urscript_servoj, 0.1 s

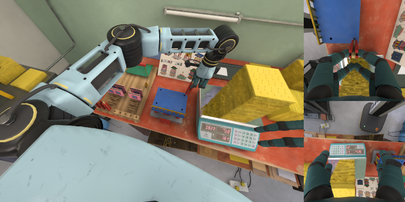R joints 149 83 -120 136 -64 105 133, 302 -283 1195, 0 0 -100, -21 98 0, 112, tips 19 -66 131, 19 66 131, -19 66 131, -19 -66 131. L joints 93 3 -92 66 -87 89 72, 510 -38 1071, 0 0 -100, 99 15 0, 14, tips 19 13 130, 19 -17 131, -19 -6 128, -19 5 128. Torso joints 794. Base. Head 25 60. Camera 114 26 1477, 45 21 -87, 43 -91 0
servoj([2.6061, 1.4442, -2.0872, 2.3796, -1.1110, 1.8331, 2.3188]) # right
rq_move(0) # right
set_thumb([0.019, -0.066, 0.131]) # right
set_index([0.019, 0.066, 0.131]) # right
set_middle([-0.019, 0.066, 0.131]) # right
set_ring([-0.019, -0.066, 0.131]) # right
servoj([1.6176, 0.0520, -1.6042, 1.1527, -1.5147, 1.5604, 1.2502]) # left
rq_move(224) # left
set_thumb([0.019, 0.013, 0.130]) # left
set_index([0.019, -0.017, 0.131]) # left
set_middle([-0.019, -0.006, 0.128]) # left
set_ring([-0.019, 0.005, 0.128]) # left
set_torso([0.794])
set_base([0.000, 0.000, 0.0000])
set_head([0.4392, 1.0467])

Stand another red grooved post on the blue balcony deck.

servoj([1.6096, 0.0720, -1.6062, 1.1670, -1.5137, 1.5563, 1.2445]) # left
rq_move(254) # left
set_thumb([0.019, 0.001, 0.125]) # left
set_index([0.019, 0.004, 0.122]) # left
set_middle([-0.019, 0.004, 0.123]) # left
set_ring([-0.019, -0.005, 0.123]) # left
set_base([0.000, 0.000, -0.0003])
